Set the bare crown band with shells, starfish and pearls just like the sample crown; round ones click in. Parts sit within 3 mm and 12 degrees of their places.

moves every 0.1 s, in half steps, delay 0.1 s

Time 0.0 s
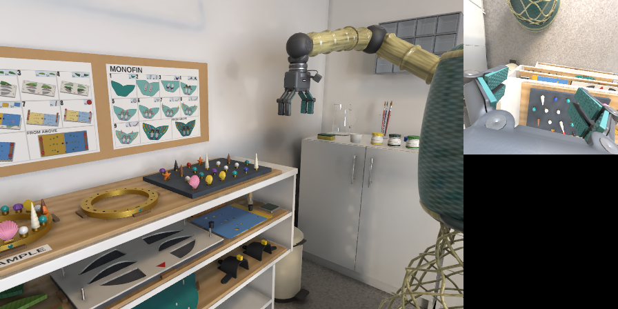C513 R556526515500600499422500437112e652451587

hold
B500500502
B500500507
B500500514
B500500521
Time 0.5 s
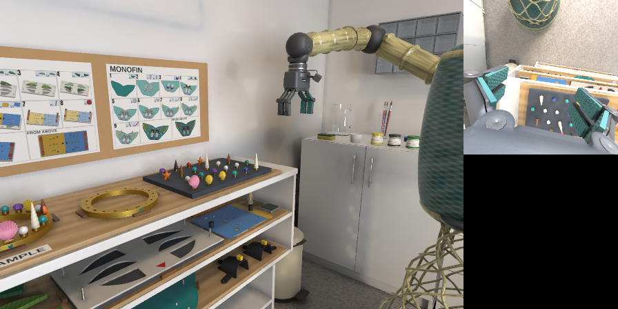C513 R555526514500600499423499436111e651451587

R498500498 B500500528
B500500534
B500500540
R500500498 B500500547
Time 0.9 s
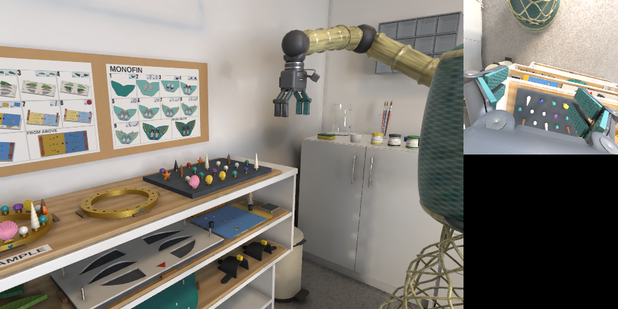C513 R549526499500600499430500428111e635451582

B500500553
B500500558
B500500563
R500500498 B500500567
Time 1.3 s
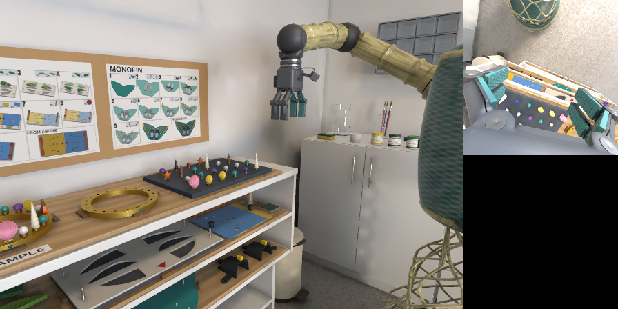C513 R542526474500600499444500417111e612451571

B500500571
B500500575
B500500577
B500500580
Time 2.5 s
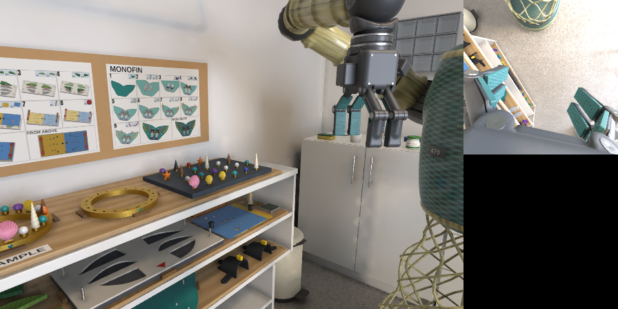C513 R558526374501600500511500401111e551451497

B500500574
B500500569
B500500566
B500500562
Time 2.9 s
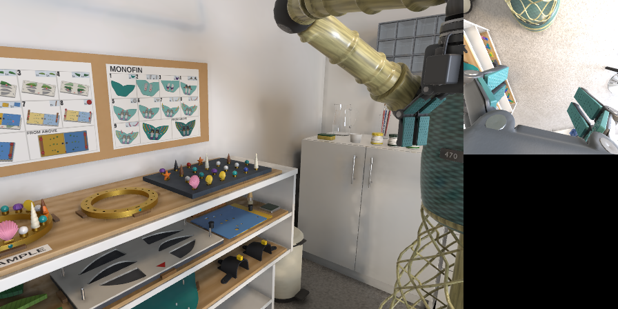C513 R580526344501600500535500406111e542451458

B500500557
B500500551
R500498502 B500500545
B500500539
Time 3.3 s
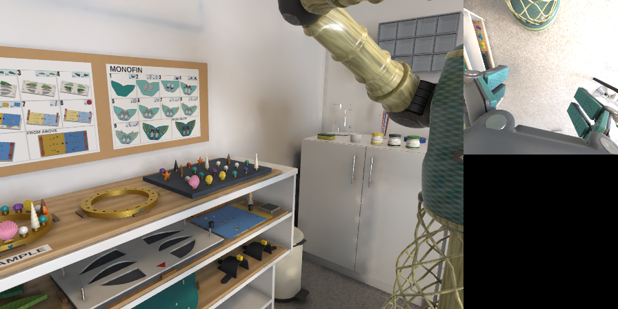C513 R598526329500600500550500413111e542451435

R498500502 B500500533
B500500526
B500500520
B500500513
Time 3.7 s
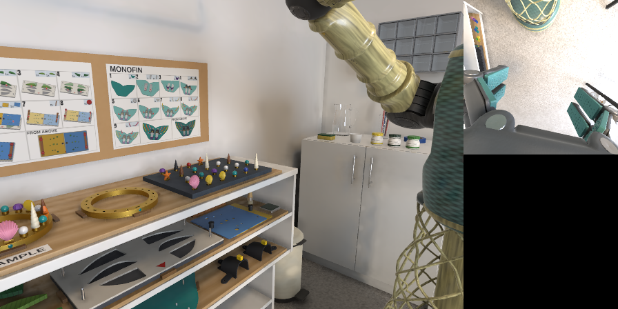C513 R607526322500600500556500417111e543451425

R500498502
B504500501
B512500500
B522500500
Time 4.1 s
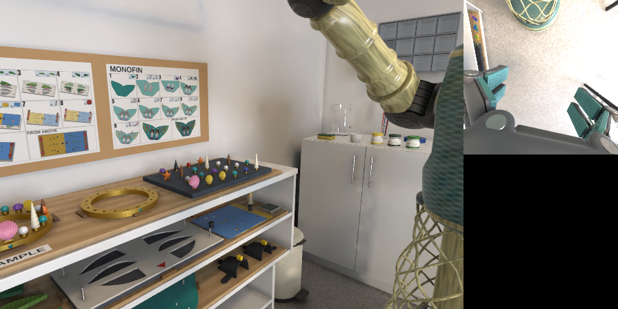C513 R608525321500600500558500418111e543451421

R496504496 B531500499
B539500499
B547500500
B554500500
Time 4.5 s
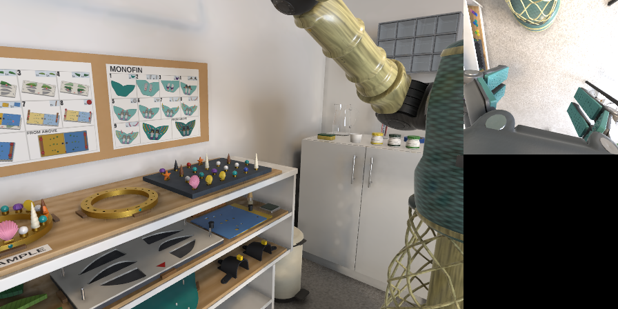C513 R593525311500600500558500418111e528451411

B560500500
B563500500
B564500500
B564500500
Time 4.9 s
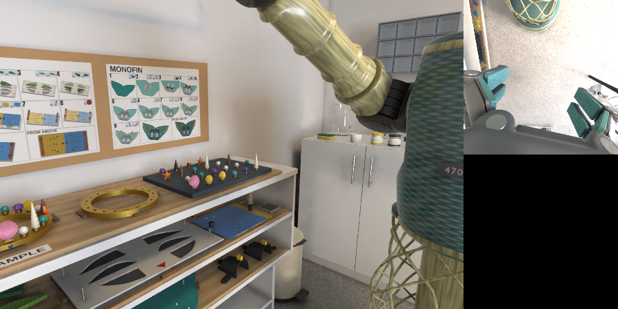C513 R574526297501600500558500418111e511451399

B563500500
B560500500
B555500500
B549500500
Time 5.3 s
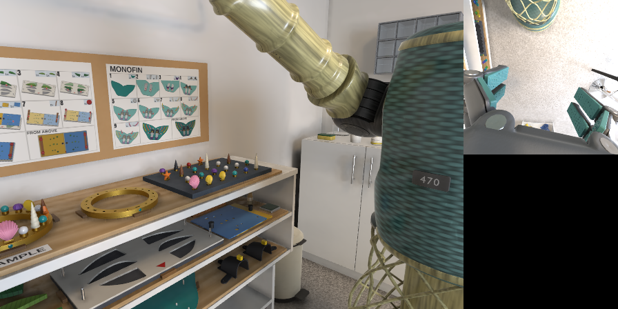C513 R549526279501600500558500418112e484451380

B541500500
B532500500
B523500500
B514500500
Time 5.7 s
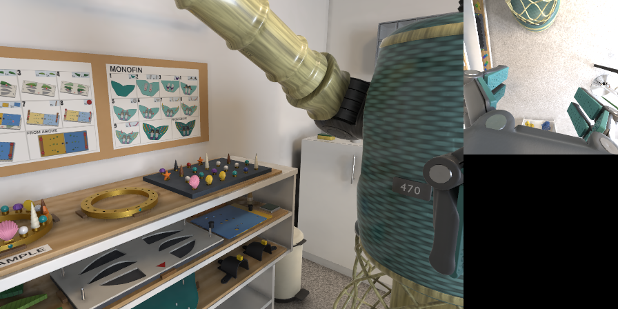C513 R537526271501600500558500418112e472451372

B505500499
B500500492
B499500481
B500500470
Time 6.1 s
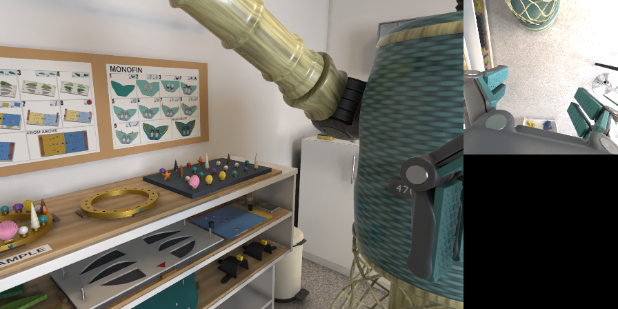C513 R533526272500600500555500417111e470451375

R496500502 B500500460
B499500451
B499500443
B500500435
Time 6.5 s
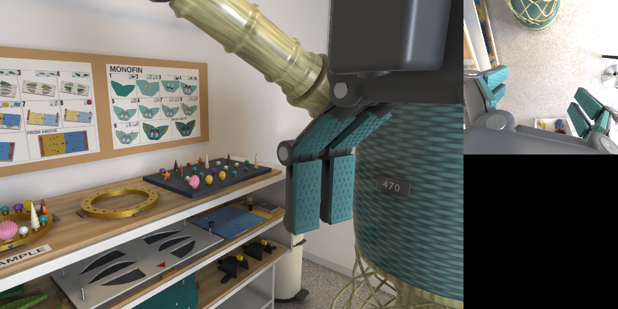C513 R516526286500600500543500410111e469451396

R498500502 B500500430
B500500426
B500500423
B500500422
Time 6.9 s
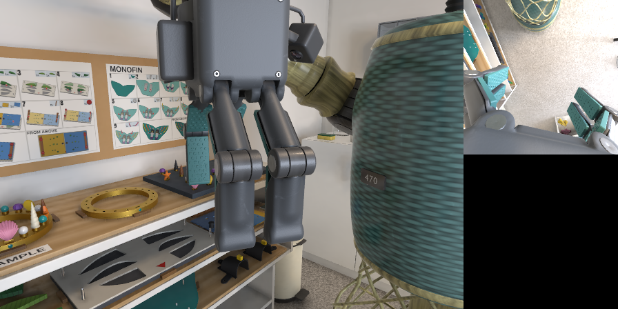C513 R496526307501600500524500403111e471451420

B500500423
B500500426
B500500430
B500500436
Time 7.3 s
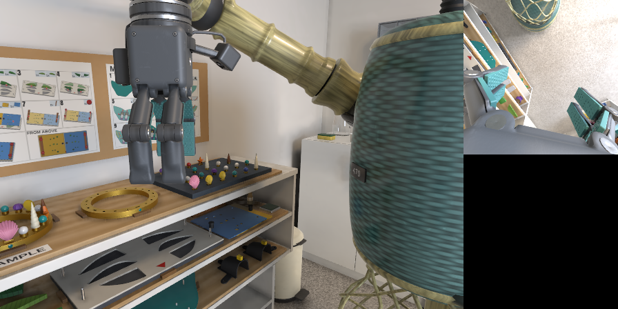C513 R479526337501600499501499400111e480451453

B500500443
R500500498 B500500451
B500500460
R500500496 B500500471
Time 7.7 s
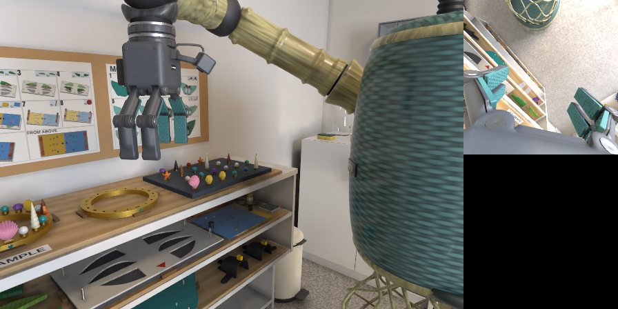C513 R470526362500600499483499401111e495451479

B500500482
R500500496
hold
hold
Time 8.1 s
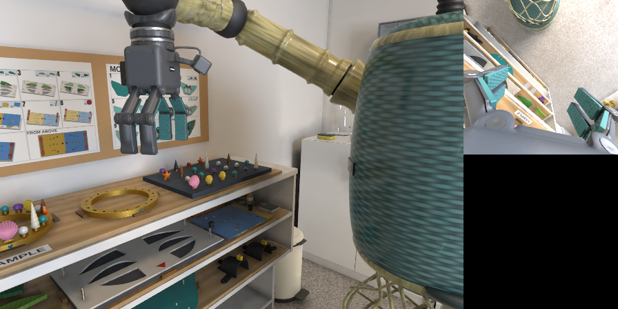C513 R469526366500600499480499402111e498451482

hold
hold
R498502522500500500460
R496504546500500500460
R494504576500502500460
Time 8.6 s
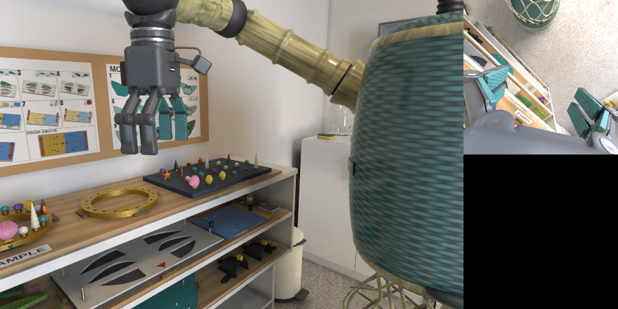C513 R469526369500600500480500402102e499452487

R492506594500504500460
R492506602500506500465
R492508604502506500500
R492510604502508500500
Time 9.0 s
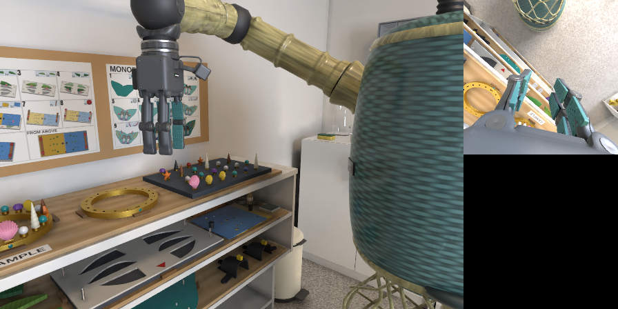C513 R467527386500600499478499403034e503454501

R492510604500512500500
R491508606500514500500
R491510606502516498500
R490510602502518498500
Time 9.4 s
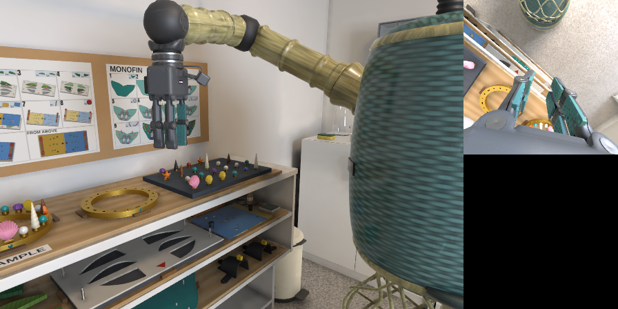C513 R465530410499600499470499405034e513457521

R490512602502518500500
R492514602502520500500
R492514604500524500500
R490514602500526500500
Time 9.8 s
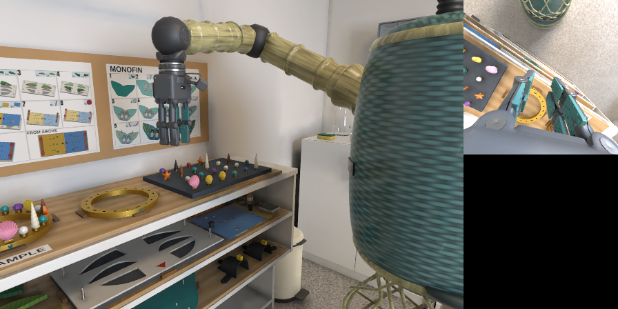C513 R463533436500600500454500411034e527462541

R492516602502528500500
R492518600502530500500
R492520600500532500500
R490522602500532500500
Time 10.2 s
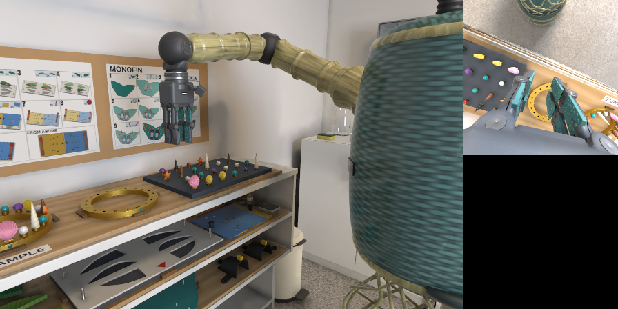C513 R461536456500600500438499422033e537466551

R490524602502534500500
R490528598502534500500e545532540
R490532596502534500500
R493540590502530500500
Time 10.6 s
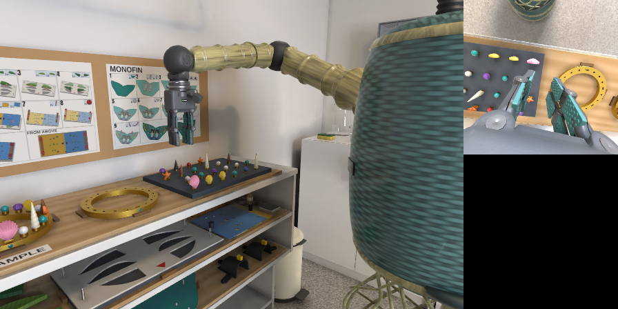C513 R459543482500600499418499443033e551474563

R494542578500524500500
R493544560500514500500
R495542540
R496532520
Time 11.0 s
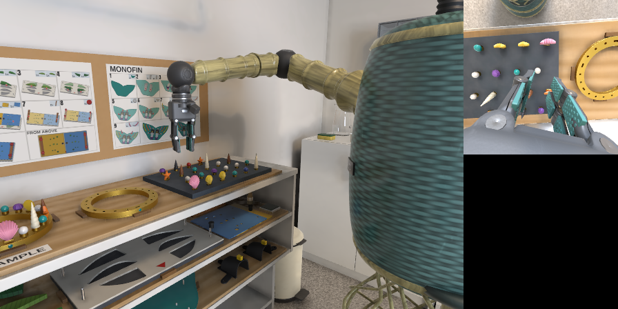C513 R458553498500600499410500456034e556480567

R499522508502500500500
R500512500
R500504498
R500500498
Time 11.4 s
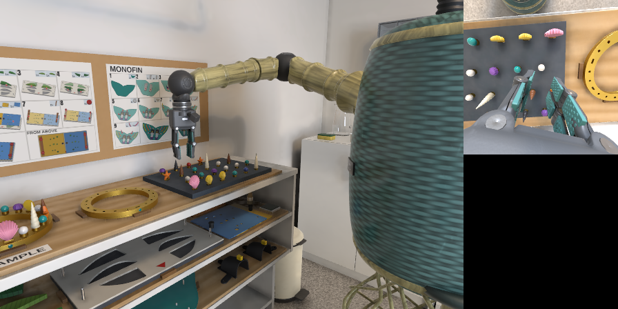C513 R458557500500600500410500456034e556481568

hold
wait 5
R502518498
R504538496
R504546498
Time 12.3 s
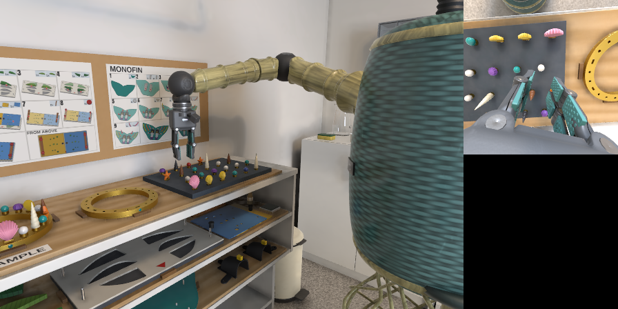C513 R458559500500600500410500456034e556481568

R504544498
R504540498
R502536498
R500532498
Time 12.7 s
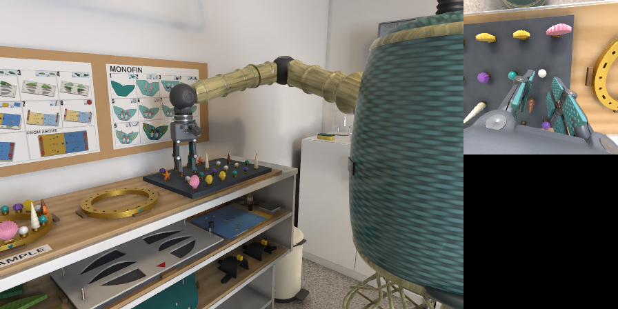C513 R459569499500600500410500456034e554484568

R500528498
R502522500
R502516500
R500510498
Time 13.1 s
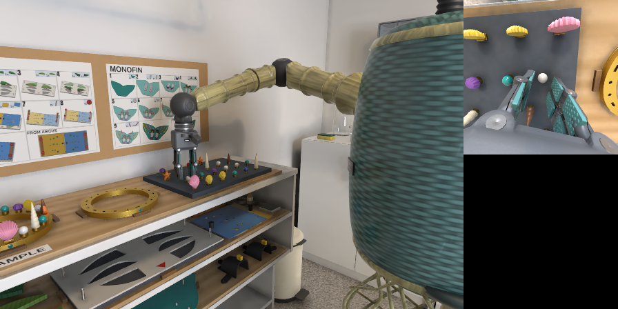C513 R459575499500600500410500456034e553486568

R498504498
hold
R500500500
hold
hold
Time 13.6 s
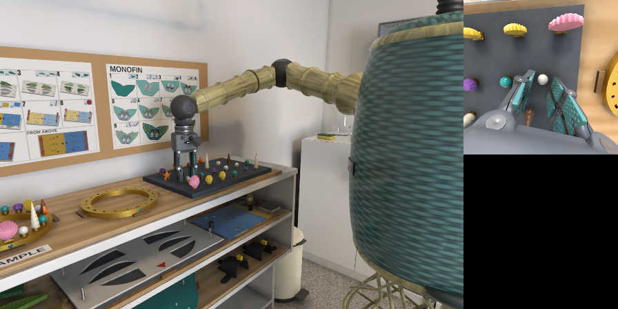C513 R459577499500600500410500456034e553487568

R500500498500500500466
Re500510502
hold
R500500500
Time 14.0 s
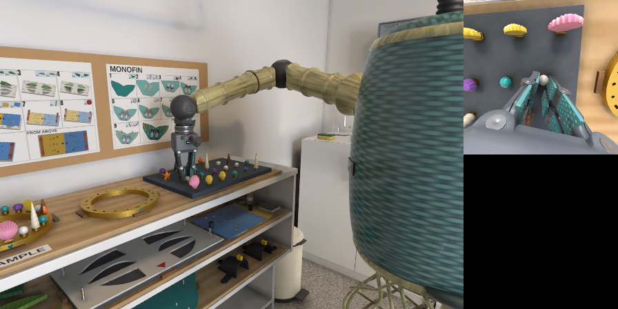C513 R459577499500600500410500456016e553488568

hold
hold
R500476498
R499452492500504500500
R487442463500520500500
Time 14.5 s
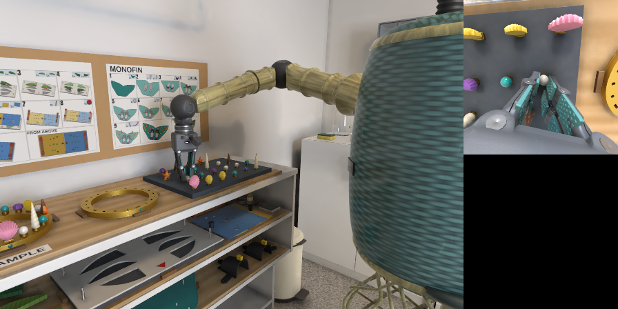C513 R459573499500600500410500456015e554486568

R474448430500536500500
R463464409502544498500
R460478402500550500500
R460486400500552500500
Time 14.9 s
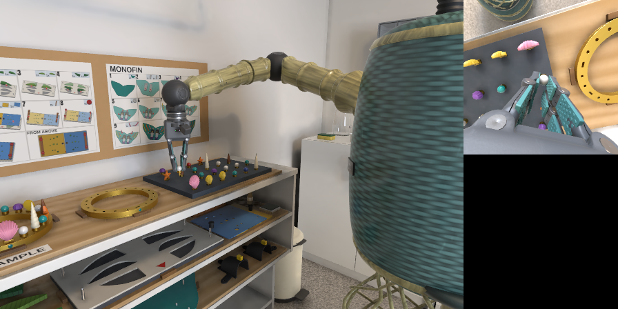C513 R453564486500600501402500478015e544479561

R460492398498552500500
R460500400498552502500e427484436
R463504407500548502500e431492436
R468510419500540502500e441494441
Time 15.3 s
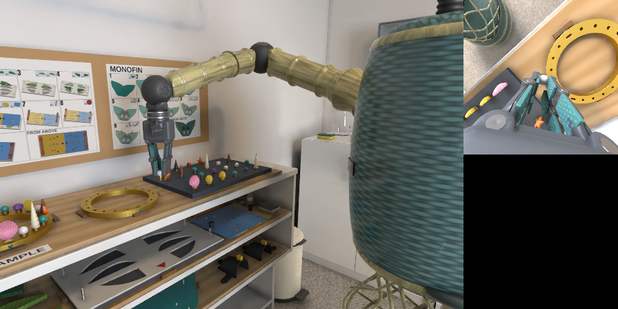C513 R444563464501600500402501518015e527473547

R477516438498530502500e458494454
R487518467498518502500e476502476
R497518490
R500514500
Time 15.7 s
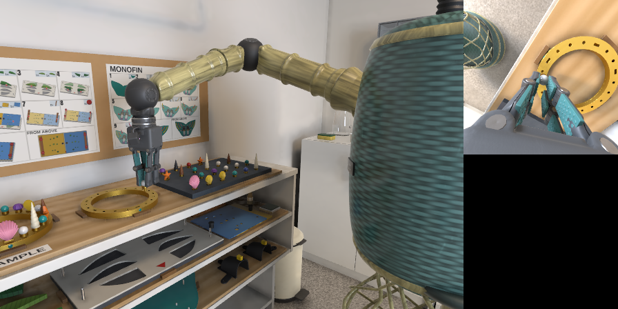C513 R439566450500600500409500541015e517472536

R500508502500500500500
hold
R502500500
hold
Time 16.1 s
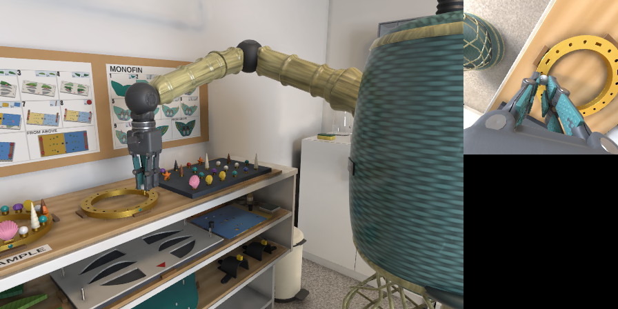C513 R439568450500600500409500541015e516473536

hold
R500512500
R502522502
R502526502
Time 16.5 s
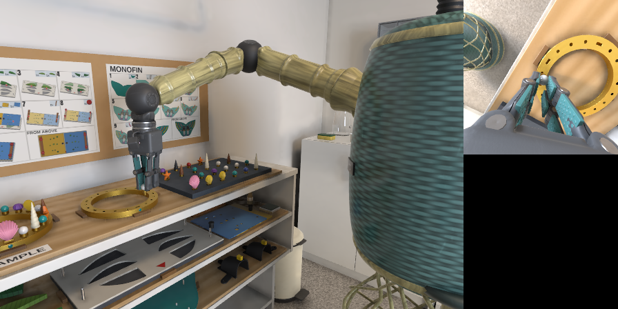C513 R439570451500600500409500541015e516474537

R502524502
R500520500
R500514500
R500510500
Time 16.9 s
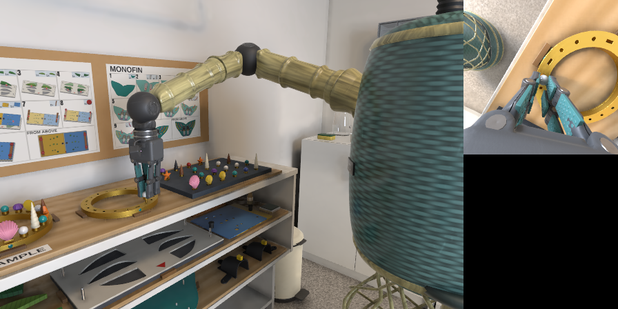C513 R440574451500600500409500541015e515476537

hold
R500502498
hold
hold
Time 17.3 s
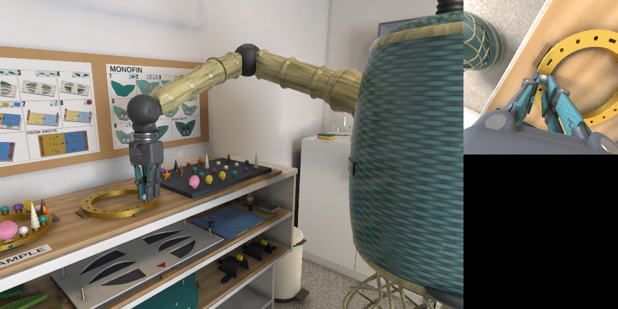C513 R439576451500600500409500541015e515477537

hold
R500508500
R500516500
R500516500
R500516500
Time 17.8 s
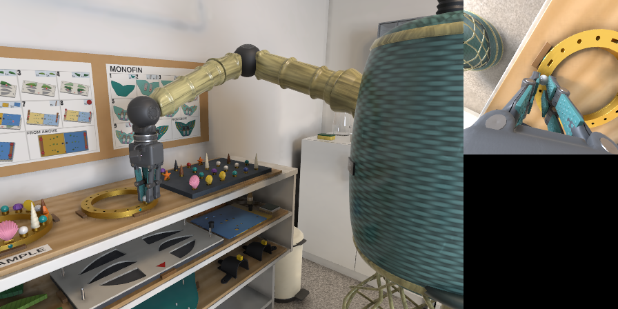C513 R439577451500600500409500541015e515477537

R500518500
R500516500
R500508500
R500500500
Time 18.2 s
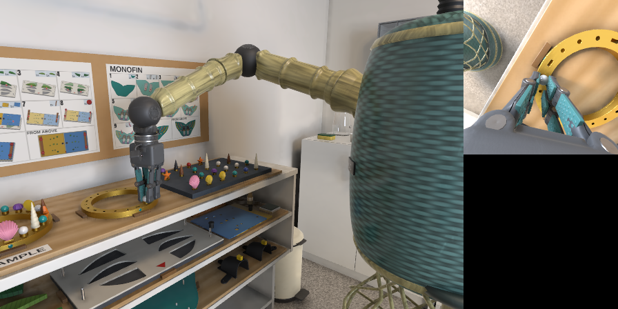C513 R440577451499600500409499541015e515477537

R500496500
R500492500
hold
hold
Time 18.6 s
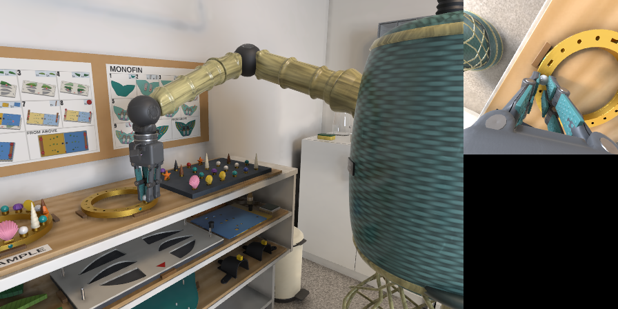C513 R439576451500600500409500541015e515477537

hold
R500504500
R500508500
R500506498
hold
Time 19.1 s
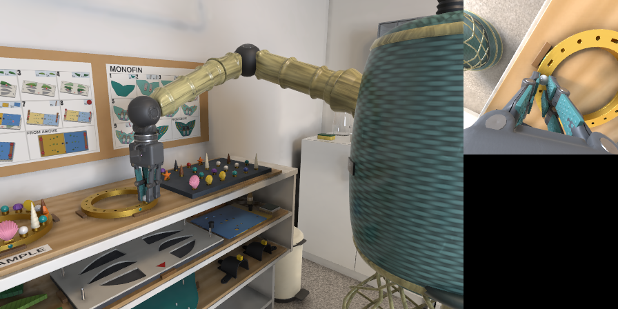C513 R440577451499600500409499541015e515477537

hold
R500502500500500498518
hold
hold
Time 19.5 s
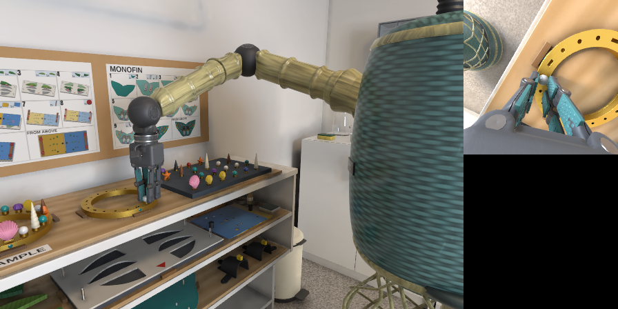C513 R440577451500600500409499541033e515477536

R500500498
hold
hold
hold
R502478502
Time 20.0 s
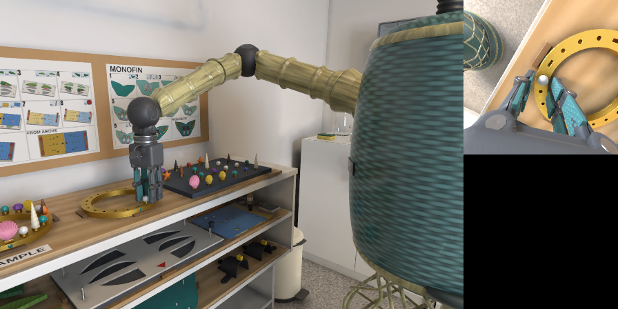C513 R439577451500600500409500541033e514477536

R503454508
R515442533500498500500
R527442564
R533456587500498500500
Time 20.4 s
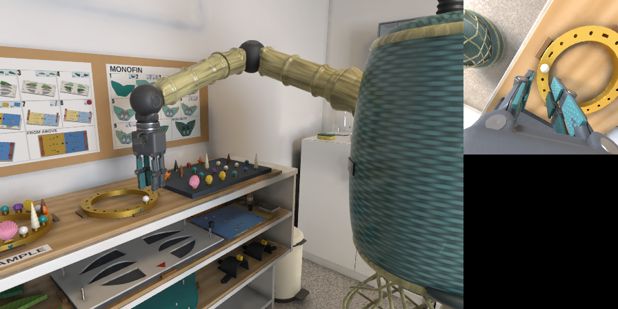C513 R443566459500600500408500540033e523472542

R537470593500496500500
R536480595500496498500e577510564
R538484597500496498500e577518562
R540488600500496500500e582518559
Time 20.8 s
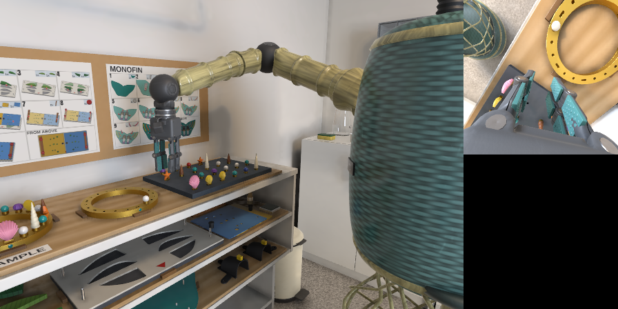C513 R451561480500600500407500537033e540474557

R540490602500496500500e584518555
R540494602502496498500e580522549
R538496597502496498500e579524545
R538498597
